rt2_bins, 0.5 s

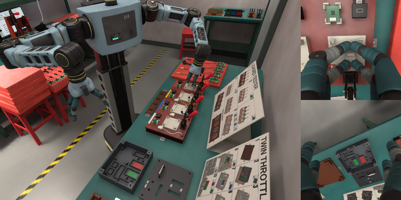R 418 -359 258, 0 0 -100, 0 100 0, 112, tips 19 -66 131, 19 66 131, -19 66 131, -19 -66 131. L 395 286 74, -19 -8 -98, -39 92 0, 0, tips 19 6 131, 19 -7 131, -19 -9 131, -19 8 131. Base. Camera 981 -472 707, -62 46 -64, 62 78 -5

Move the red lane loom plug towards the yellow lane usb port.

0 128 128 128 128 128 128 0 128 128 128 128 128 128 128 128 128 128 128 128 130 112 135 129 128 185 255 128 129 128 128 127 128 128 128 128 128 128 128 128 128 128
